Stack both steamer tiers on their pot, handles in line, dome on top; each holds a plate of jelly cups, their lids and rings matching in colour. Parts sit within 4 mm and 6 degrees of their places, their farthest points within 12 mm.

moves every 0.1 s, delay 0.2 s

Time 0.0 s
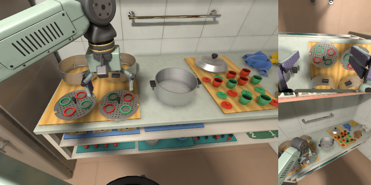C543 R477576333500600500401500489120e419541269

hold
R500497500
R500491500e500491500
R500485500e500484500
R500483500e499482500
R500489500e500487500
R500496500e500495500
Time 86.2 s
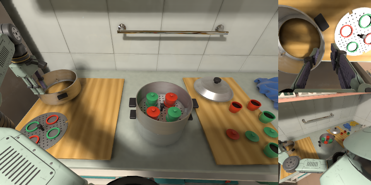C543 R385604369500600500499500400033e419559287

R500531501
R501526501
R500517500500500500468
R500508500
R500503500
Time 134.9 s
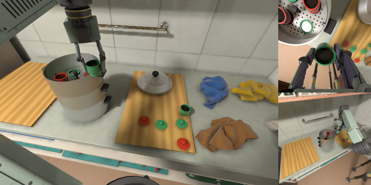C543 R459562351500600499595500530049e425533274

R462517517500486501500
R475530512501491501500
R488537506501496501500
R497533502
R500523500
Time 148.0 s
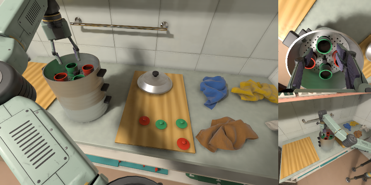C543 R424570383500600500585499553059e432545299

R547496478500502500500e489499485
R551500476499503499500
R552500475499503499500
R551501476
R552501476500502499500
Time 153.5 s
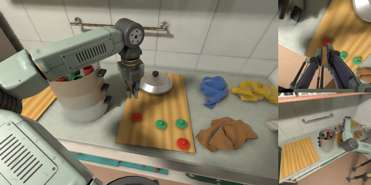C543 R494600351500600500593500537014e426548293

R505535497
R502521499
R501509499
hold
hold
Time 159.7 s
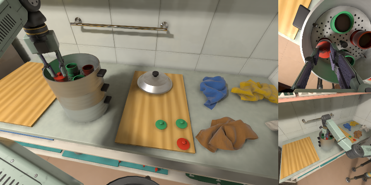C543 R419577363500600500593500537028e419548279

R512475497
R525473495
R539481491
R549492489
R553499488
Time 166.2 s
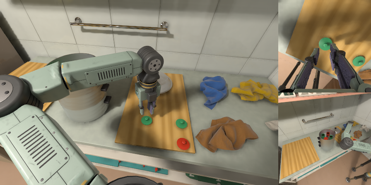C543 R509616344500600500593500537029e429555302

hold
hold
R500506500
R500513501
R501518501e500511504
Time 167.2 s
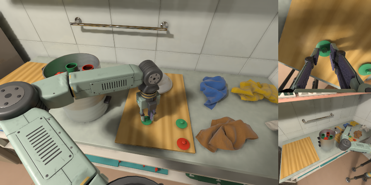C543 R510628344500600500593500537029e429562304

hold
hold
hold
R500492500
R498481500500500500495
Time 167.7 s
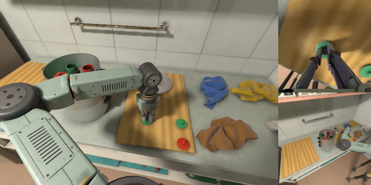C543 R510629344500600500593500537013e429563304

R490468502
R482458504
R476454505500500500504
R472453506
R470455507
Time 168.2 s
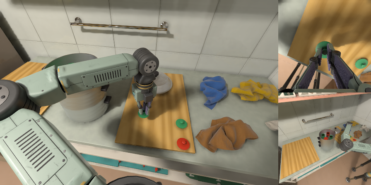C543 R504614345500600500593499537012e427557300

R469455508
R469456507e497488486
R468455507e498488487
R468457507e500487489
R467456507e501486490
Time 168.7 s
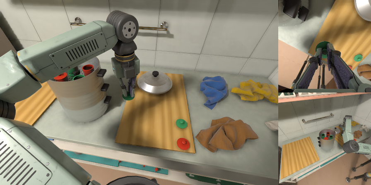C543 R488589349501600500593499537012e423549289

R468458507e503486493
R466460508e504487494
R463468508e502491495
R460479509
R454490511
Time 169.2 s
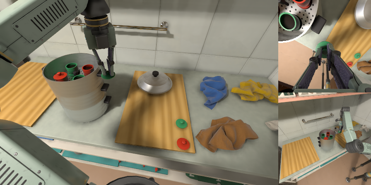C543 R470566353501600500593499537012e424542284

R449498511e499493488
R450508511e497496487
R457514509
R472519506
R487519503
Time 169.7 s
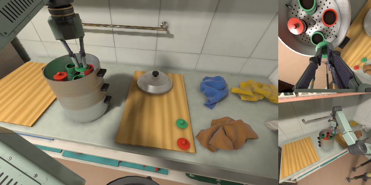C543 R445564359501600500593499537012e423540280

R497512501
hold
hold
hold
R500504501
R500509501
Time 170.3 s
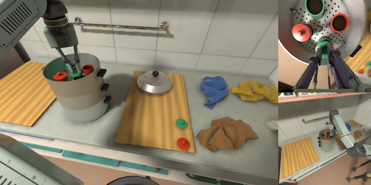C543 R439570360500600500593500537012e421544278

R500512500
R500512500
R500510500
R500508500500500500516
R499505500
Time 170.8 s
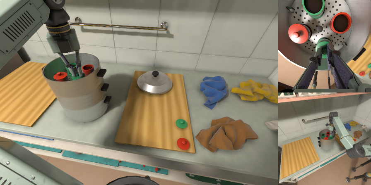C543 R439575360500600500593500537012e419546278

hold
R500500500
hold
hold
hold
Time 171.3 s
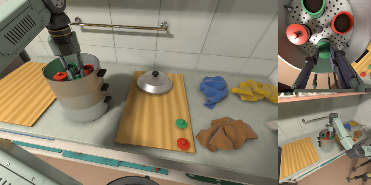C543 R439577360500600500593500537029e419547277

hold
R500491500
R502482499
R513475495
R525474490
R537482485
R546493481
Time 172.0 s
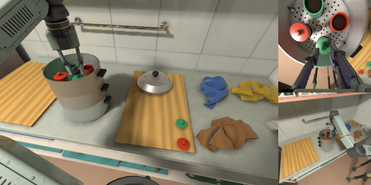C543 R441570359500600500593500537029e421543278

R550503479
R550509479
R550516479
R548522480
R546525481
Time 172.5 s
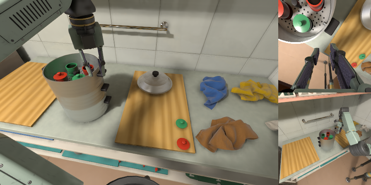C543 R465567349499600501593500537029e422538276

R546526482
R547527481e504504516
R546527481e503515526
R547528481e506513528
R545527482e512506527
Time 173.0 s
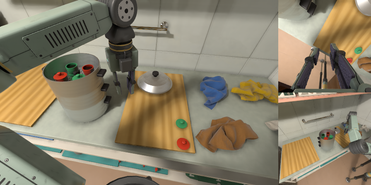C543 R490580339499600500593501537029e424538280

R546526481e514511533
R545526481e518511536
R546527481e523512539
R546526481e527513540
R545526482e532507537
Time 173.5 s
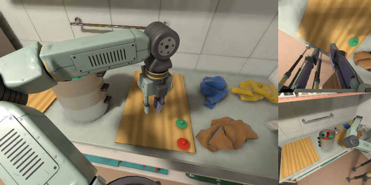C543 R515595328499600500593501537029e431543297

R545526482e536510538
R543528482e538517538
R539530484e537515532
R526526490
R512518495
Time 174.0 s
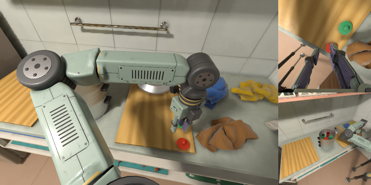C543 R539609318499600500593501537029e449549318

R503509498
R501504500
hold
hold
R499505500
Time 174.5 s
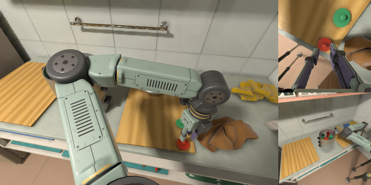C543 R547618315500600500593500537029e457552324

R499512500
R500519500
R500522500
R500518500
R500512500500500500479
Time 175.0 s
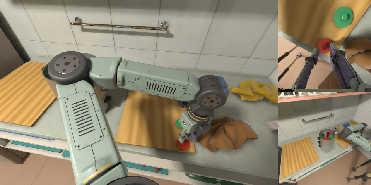C543 R547623315500600500593500537029e457553325

R500506500
R500503501
hold
R500501500
hold
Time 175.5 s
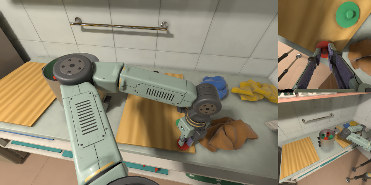C543 R547629315500600500593500537014e458556326

hold
R499492500
R497483502500500500504
R487472509e484494489
R475465515
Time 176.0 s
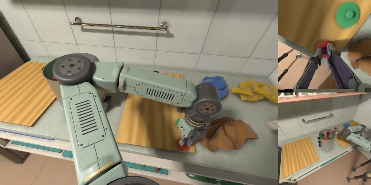C543 R546628315500600500593500537012e457555325

R466464521
R462468523
R461469525
R460470525
R460469525
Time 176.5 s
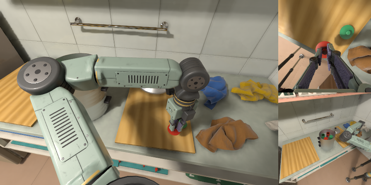C543 R533611323501600500593499537012e443553315

R460469524e481501479
R461470524
R461471525
R461470525e491485479
R461470524e494479478
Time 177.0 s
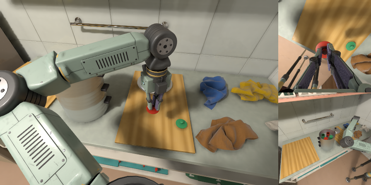C543 R512594337501600500593499537012e430553302

R461469524e496485484
R462470524
R461470525
R461470525
R460470525
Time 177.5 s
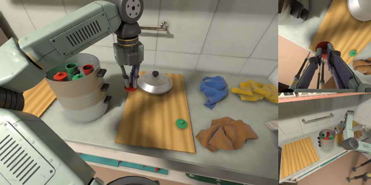C543 R490578350501600500593500537012e427546293

R460473525
R460481525e507484497
R456488528e507486498
R455495529
R454501530
